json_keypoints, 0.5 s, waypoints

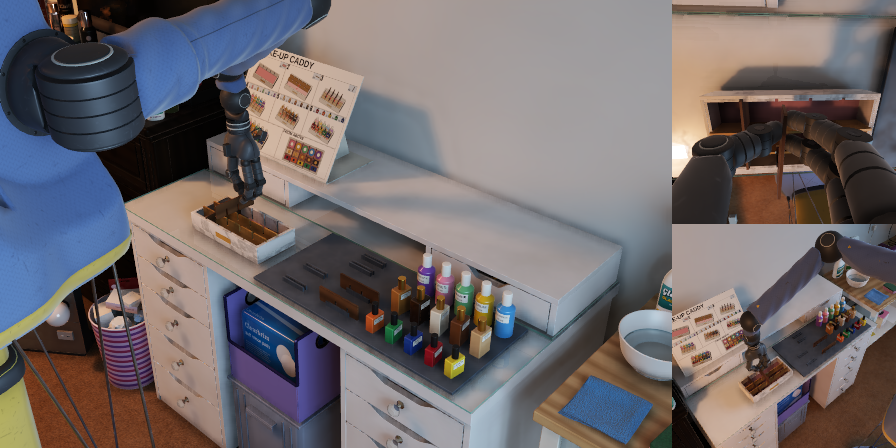R 783 104 113, -3 -6 -100, -24 -97 6, 0, tips 0 -11 176, 15 9 177, -15 9 178. Base. Camera -639 -1132 1136, 71 48 -51, 55 -83 -1
{"arm": {"points": [786.4, 110.4, 232.9, 785.7, 113.2, 112.6, 780.9, 93.9, 113.8], "thumb": [0.0, -11.0, 175.6], "index": [15.2, 9.4, 177.3], "middle": [-15.2, 9.1, 177.8]}, "base": [0.0, 0.0, 0.000]}

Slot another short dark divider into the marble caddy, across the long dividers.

{"arm": {"points": [791.1, 118.3, 227.3, 790.3, 121.6, 106.9, 786.7, 102.0, 108.1], "thumb": [0.0, 10.6, 163.6], "index": [15.2, -6.2, 169.7], "middle": [-15.2, -8.5, 169.3]}, "base": [0.0, 0.1, 0.000]}
